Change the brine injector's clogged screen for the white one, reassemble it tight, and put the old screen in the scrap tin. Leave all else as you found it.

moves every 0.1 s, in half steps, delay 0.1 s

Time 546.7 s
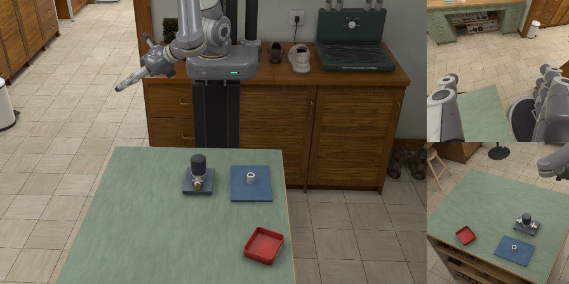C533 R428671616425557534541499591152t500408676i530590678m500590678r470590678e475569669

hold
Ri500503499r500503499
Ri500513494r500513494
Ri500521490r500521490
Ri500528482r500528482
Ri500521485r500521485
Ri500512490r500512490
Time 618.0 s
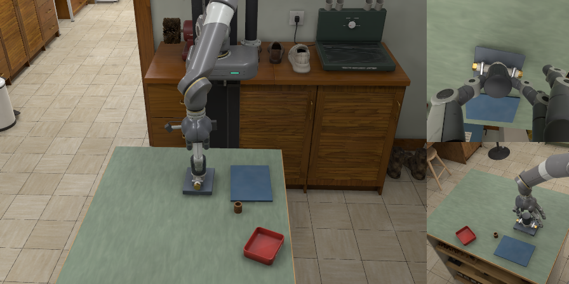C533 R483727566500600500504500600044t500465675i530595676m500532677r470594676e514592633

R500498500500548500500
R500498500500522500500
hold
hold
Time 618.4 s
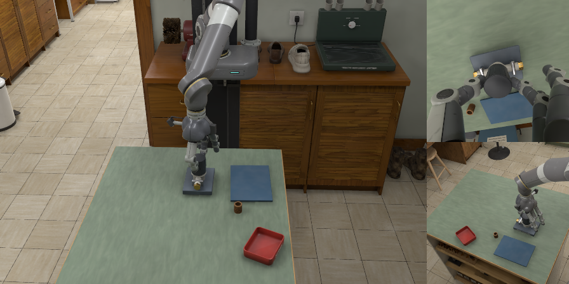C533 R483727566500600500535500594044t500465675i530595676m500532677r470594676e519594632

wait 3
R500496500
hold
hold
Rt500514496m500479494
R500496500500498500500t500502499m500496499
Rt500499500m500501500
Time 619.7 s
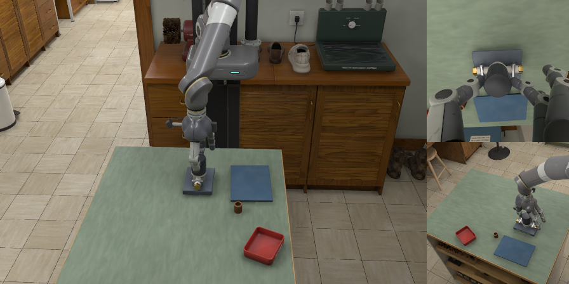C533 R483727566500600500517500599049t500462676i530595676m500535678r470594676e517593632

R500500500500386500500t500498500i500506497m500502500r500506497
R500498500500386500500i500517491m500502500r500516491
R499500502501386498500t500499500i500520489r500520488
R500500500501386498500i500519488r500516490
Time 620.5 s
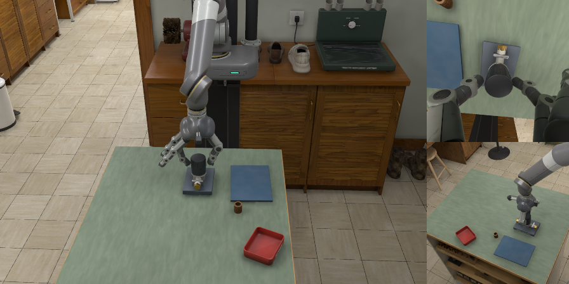C533 R483727566499600500401499486056t500459675i530622659m500539678r470621660e497588635

R499502502503388499500
R501500503500386500500
R500500500500386500500r500501499
R500500500500388500500
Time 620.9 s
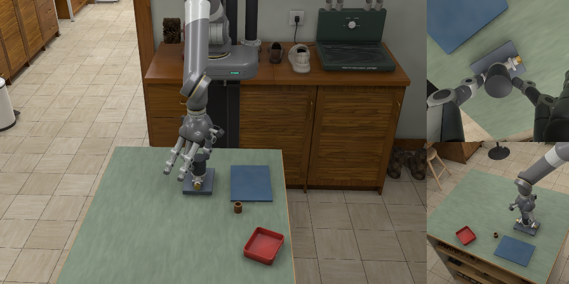C533 R483727566500600500439500421056t500459675i530624657m500539678r470624658e487587636

R500500500501388498500
R500500500503388499500
R498500499500390500500
R500500500500392500500
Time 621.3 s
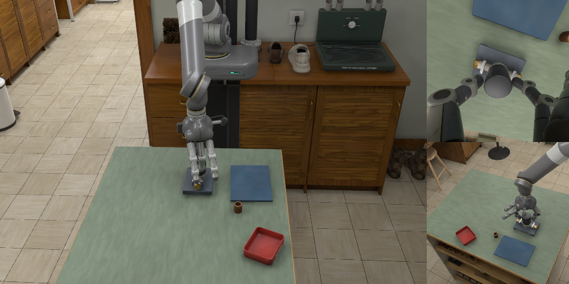C533 R483727566500600500532500405056t500459675i530624657m500539678r470625657e479588636

R499500502500392500500
R500500500500392500500
R500500500500394500500
R500500500500396500500
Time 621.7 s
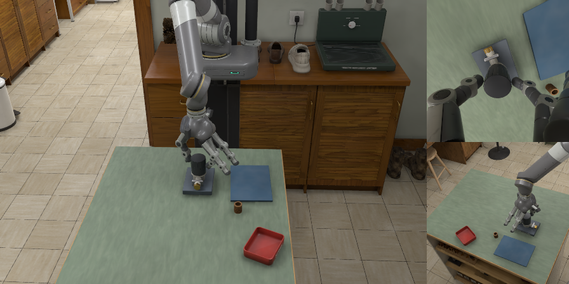C533 R483727566500600500588500452056t500459675i530624657m500539678r470625657e471590637

R500500500500396500500e461514502
R500500500500396500500
R500500500500396500500
R500500500502396501500e464518503
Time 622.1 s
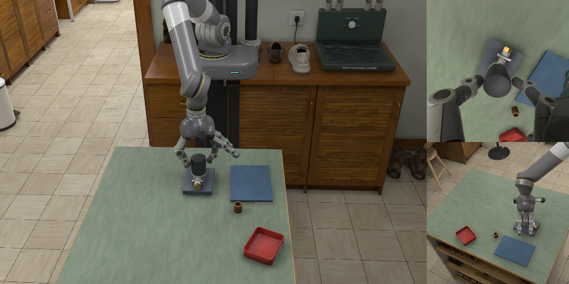C533 R483727566500600500592500540056t500459675i530624657m500539678r470625657e463593638

R499502502502398501500e437536503
R500500500500404500500e418550506
R498500499500424500500
R501500498500448500500
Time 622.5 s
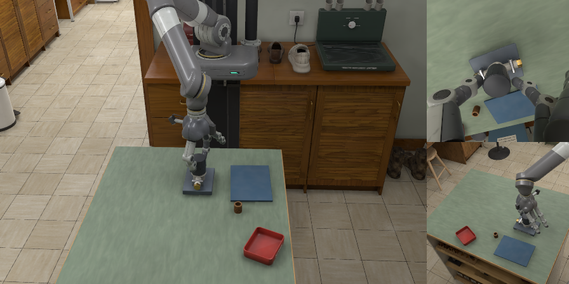C533 R483727566500600500545500589056t500459675i530624657m500539678r470625657e450600639

R504500500500474500500e489508500
R500500500
R496500500500500500500
hold
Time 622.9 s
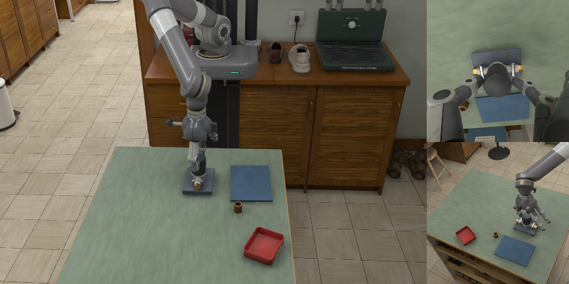C533 R483727566500600500522500598056t500459675i530624657m500539678r470625657e447602639

hold
hold
hold
R500502500
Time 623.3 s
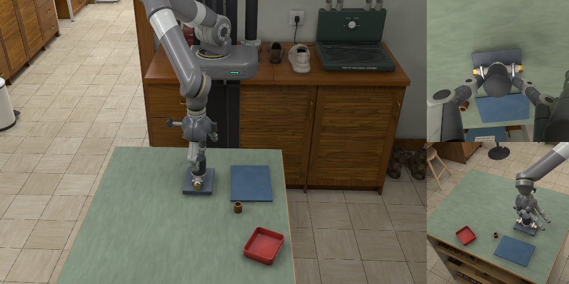C533 R483727566500600500522500598056t500459675i530624657m500539678r470625657e447602639

hold
hold
Rm500499500
Rt500504500m500495500
R500500500501502498500
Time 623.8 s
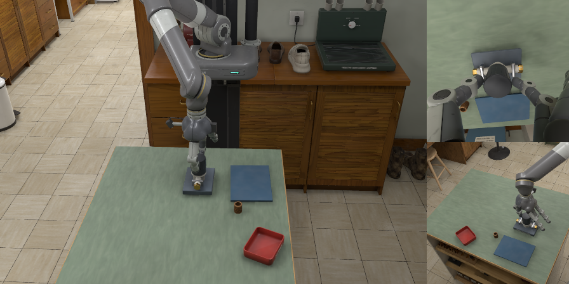C533 R483727566500600500522500598056t500459675i530624657m500538678r470625657e447602639

Rt500504500m500495500
R500500500500504500500t500504500m500495500
R500500500500510500500t500504500m500499500
R500500500500520500500t500500501
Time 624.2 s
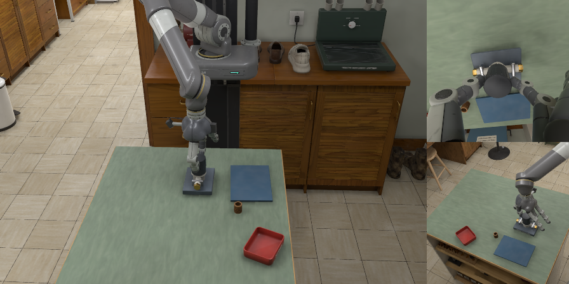C533 R483727566500600500524500597048t500463676i530624657m500534678r470625657e446603639

R499502502500554500500t500508498i500497503m500487496r500497503e546468497
R501502503500586500500t500516495i500493506m500473491r500493506e582448494
R503496499499600502500t500524493i500493506m500465487
R501496498500604500500t500523493i500492506r500492506
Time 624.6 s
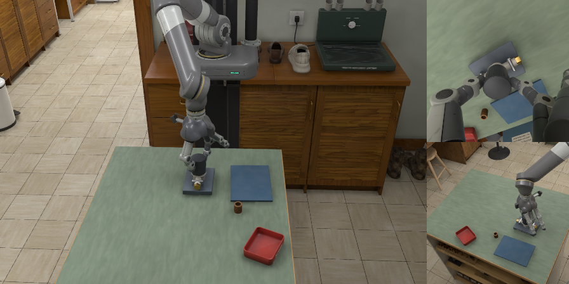C533 R483728566500600500560500580045t500463676i530622659m500532677r470623659e456597638

R501496498498604499500t500524493i500492506m500466488r500492506
R501496498499606502500i500492506r500492506
R501496498500608500500i500492505r500492505
R500496500500608500500i500492505m500466487r500492505
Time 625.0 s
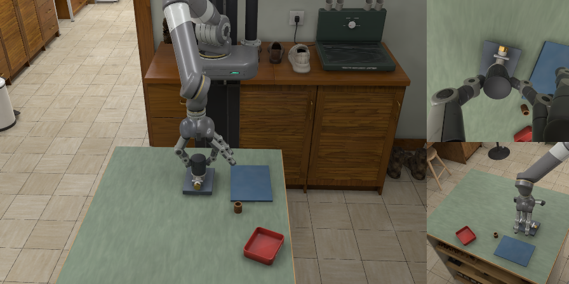C533 R483728566500600500600500501044t500464676i530612667m500531677r470612667e464593637

R498496499500608500500i500492505r500492505
R500496500500608500500i500492505r500492505
R500496500499608502500i500492504r500492504
R500496500501610503500
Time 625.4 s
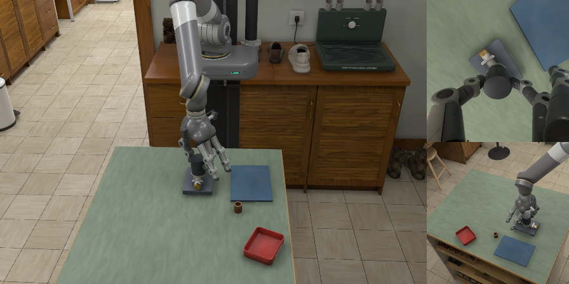C533 R483728566501600500567499426044t500465676i530602673m500532678r470602673e472590637

R499496502502612501500
R499496502500612500500i500496502r500496501
R499496502500614500500
R499496502500614500500
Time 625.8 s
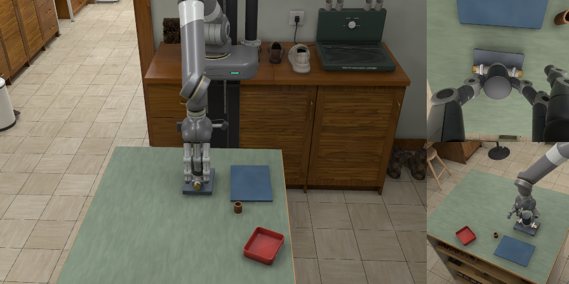C533 R483728566500600500487500401044t500465676i530597675m500532678r470596675e481588636

R499496502502612501500
R499496502502612501500
R501496503500614500500
R500496504500614500500
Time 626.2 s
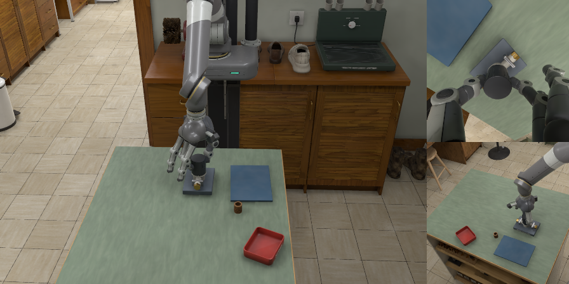C533 R483728566500600500415500447044t500465676i530595677m500532678r470594676e490588635

R501496503501612498500
R501496503501612498500
R501496503500614500500
R503496503500614500500
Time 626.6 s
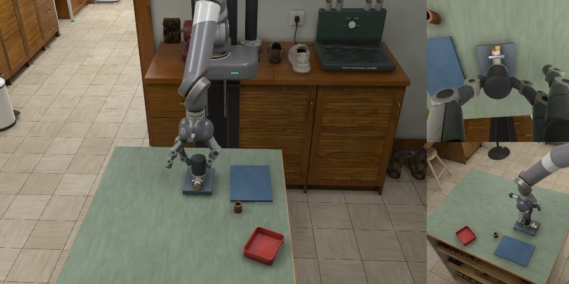C533 R483728566500600500405500531044t500465676i530595677m500532678r470595676e499589634

R503496503500612500500e537506498
R502496501500612500500
R502496501500608500500
R504496501500596500500
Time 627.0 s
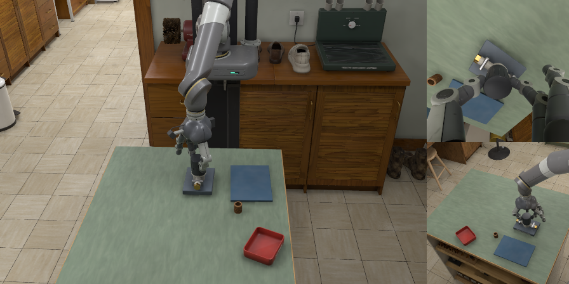C533 R483728566500600500453500588044t500465676i530595677m500532678r470595676e509591633

R502496501498580499500
R502496501498562499500
R502496501500550500500
R503496499500538500500
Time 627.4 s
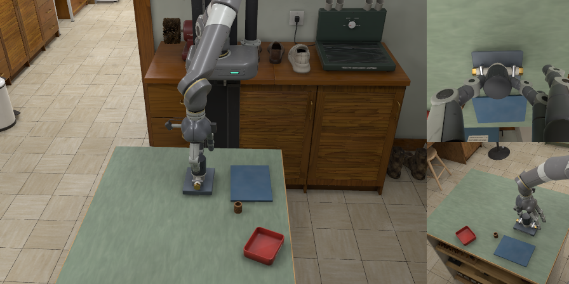C533 R483728566500600500519500598044t500464676i530595677m500532678r470595676e517593632

R504496500498526499500
hold
R503498499500504500500
hold
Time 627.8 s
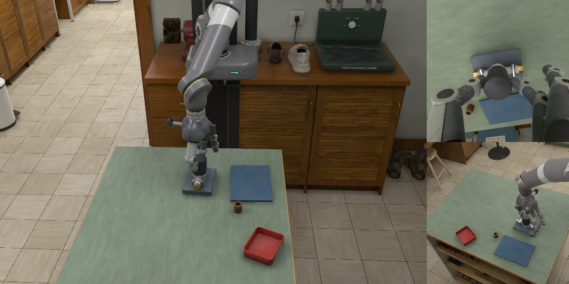C533 R483728566500600500533500594043t500465676i530595677m500532678r470595676e519594632

hold
R503496499500506500500
R503496499500512500500
R503498499500520500500
R501498498500524500500
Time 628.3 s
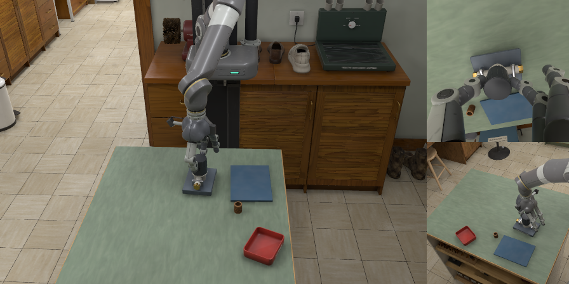C533 R483728566500600500536500593043t500465676i530595677m500532678r470595676e520595632

R501498498500518500500
hold
hold
Rt500517495m500473491
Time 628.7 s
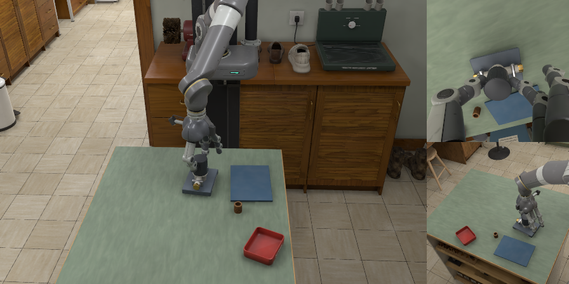C533 R483728566500600500547500588043t500466676i530595677m500532678r470595676e522596632

Rt500506499m500491498
R501496498501500498500t500499500m500501500
R501492498t500498500m500502500
R500482500500498500500t500496500m500502500
R500468500t500495500m500502500
R501454498498494499500i500515492m500503500r500513493
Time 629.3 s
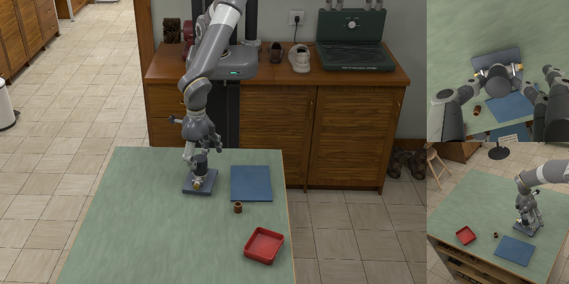C533 R483726566500600500546500589049t500464676i530595677m500536678r470595676e521595632

R505440493496486500500i500520488r500520489
R514428486491470501500t500498500i500521487
R525420475485454500500i500516489r500518488
R535424464480434503500i500512491r500512491e469450552
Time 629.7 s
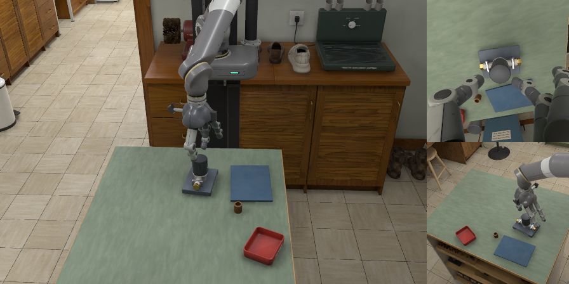C533 R485713564500600496534504594055t500460676i530612667m500538678r470611667e520587640

R543436457474418507500r500509493
R548460448469408514500i500503497r500505496
R551488447465406518500i500502498
R552514445465406525500i500503497
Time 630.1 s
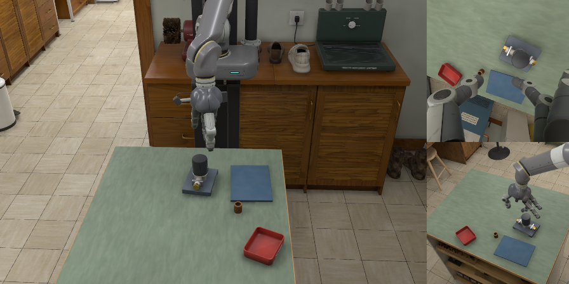C533 R494699554502597477475522594056t500459676i530622659m500539678r470623658e514578650

R549534446464410531500i500505496
R547554452466420532500
R541568456468428533500i500503497
R537584461470438531500
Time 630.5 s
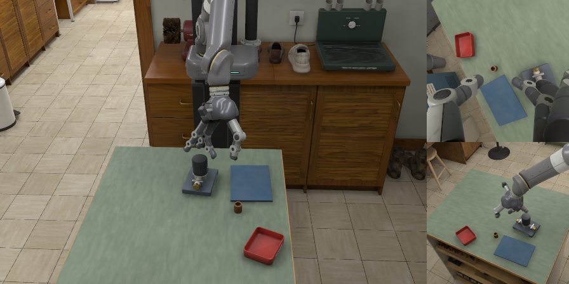C533 R505706542505590456417528548056t500459676i530624658m500539678r470625657e508579647

R533596466473446530500
R531594471476454529500
R527586476480462524500
R519564484485476516500e492550454
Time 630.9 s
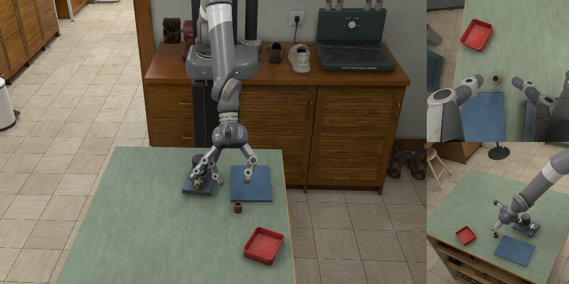C533 R512724533506581441401510503056t500459676i530625657m500539678r470625657e498590633

R508542490490486509500
R503522497494494504500
hold
R499502502500500500500
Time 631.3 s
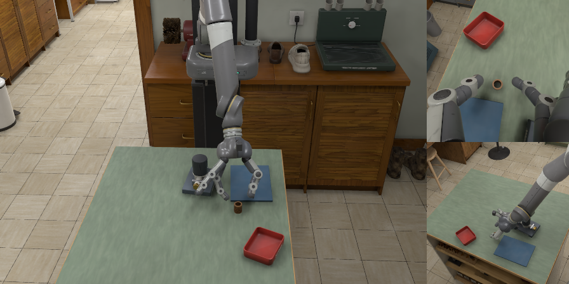C533 R515734530507577436401500489056t500459676i530625657m500539678r470625657e498597626

hold
Rt500503500m500496500
R500504500t500505500m500494500
R500508500
R499516502t500505500m500494500
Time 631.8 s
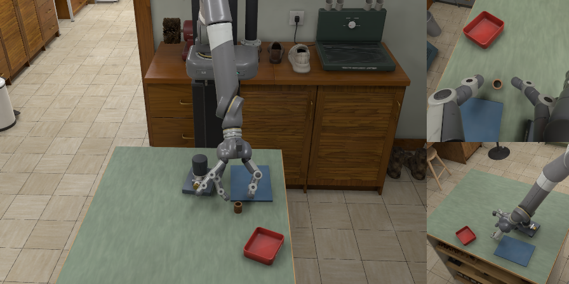C533 R515734530507576436401500489054t500460676i530625657m500537678r470625657e498598625

R499526502t500505500m500494500
R499532502t500505500m500494500
R500532500t500505500m500494500
R499526502t500505500m500494500
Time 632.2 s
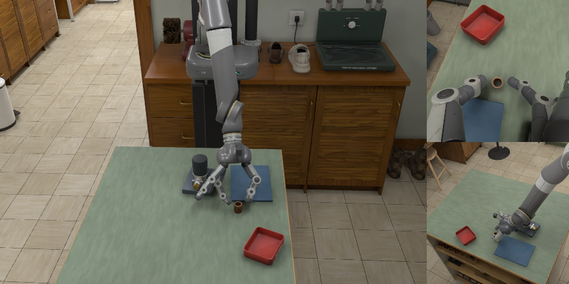C533 R515740530507577436401500489040t500466676i530625657m500529678r470625657e497601623

R499516502t500505500m500494500
R499508502t500505500m500494500
Rt500504500m500494500
Rt500504500m500494500
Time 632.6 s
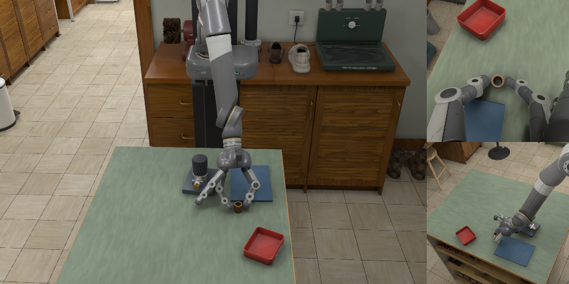C533 R515744531507577436401500489028t500472676i530625657m500523678r470625657e496604620

Rt500504500m500494500
Rt500501500i500499501m500497499
Rt500504498i500496504m500492496r500497503
Rt500508497i500493506m500487494r500493506
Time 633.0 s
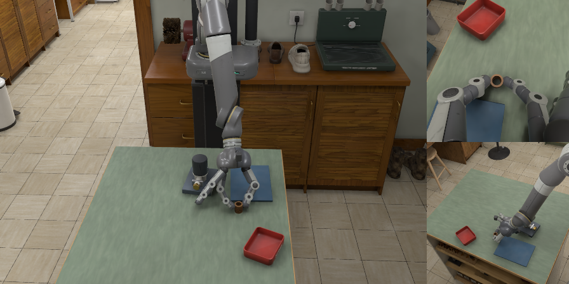C533 R515744531507576436401500489022t500474676i530625657m500519679r470625657e496604620

R500498500i500493506r500493506
R500492500t500509497i500492506r500492506
R501482498i500492506m500488496r500492506
R504470491i500492506r500492506
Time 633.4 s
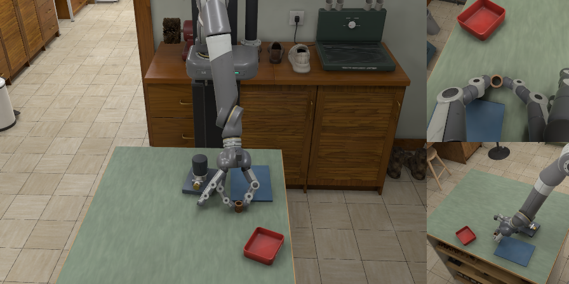C533 R515743531507576436401500489020t500474675i530618663m500518678r470618663e496604621

R509460478499498502500i500492505r500492505
R519456456497496503500i500492505r500492505
R529460436497494503500i500492505r500493504
R536468420497492503500i500492505r500492504
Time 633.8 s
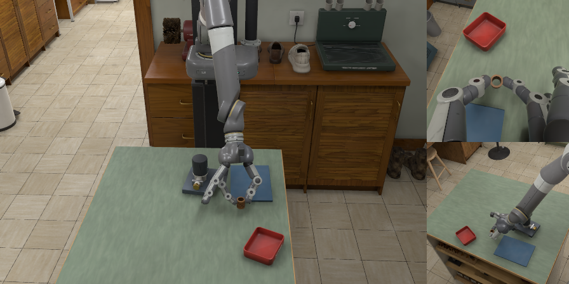C533 R517735525508576435401499487020t500474675i530608670m500518678r470607670e499600623

R540478410494492504500
R541490407492492503500r500494503
R541502407492492503500r500494503
R537510416494492504500
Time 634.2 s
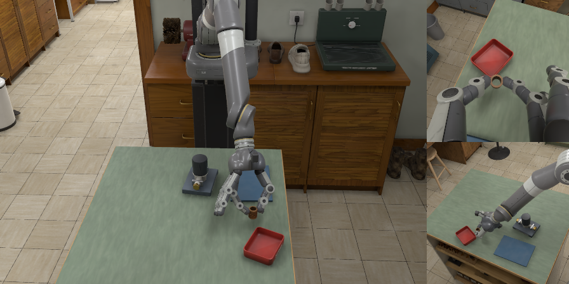C533 R526730506510574433402496481020t500475675i530600674m500518678r470600674e507607619

R531514426494494504500
R523512447495496502500
R515510467496498500500
R506506485
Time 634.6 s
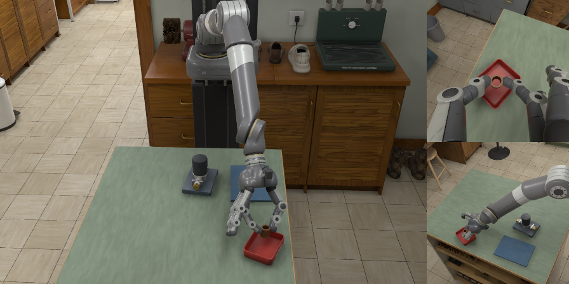C533 R532732491511572431403493477020t500475675i530600675m500518678r470596676e513621613

hold
hold
hold
R498502499
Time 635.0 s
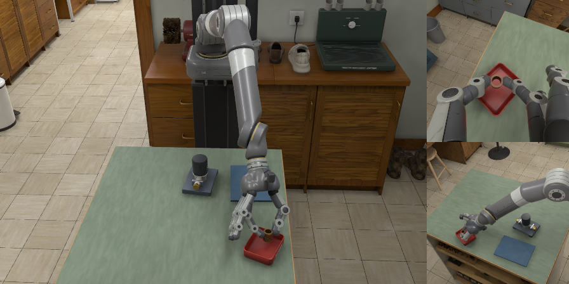C533 R534733488511571430403493477020t500475675i530600675m500518678r470595676e513623612

R500506500500498500500
R499512502
R499518502
R499524502
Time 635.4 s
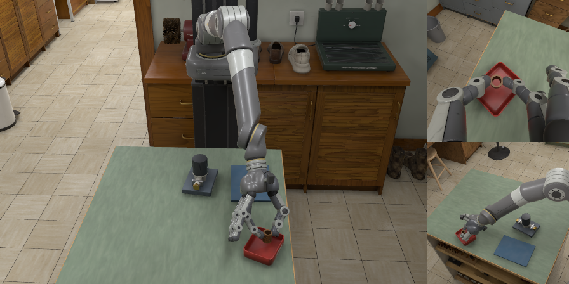C533 R533735488512571431403492476020t500475675i530600675m500518678r470595676e512624612

R500526500
R499524502
R499520502
R499512502
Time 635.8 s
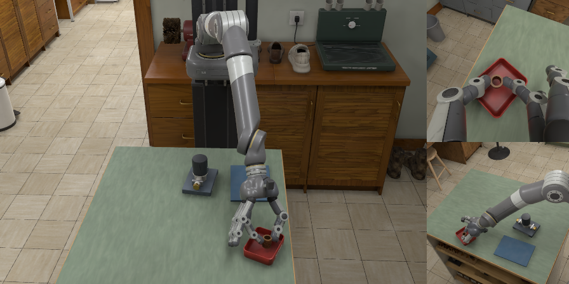C533 R534740488512571431403493476020t500475675i530600675m500518678r470595676e512627610

R498508499
hold
R499502502
hold
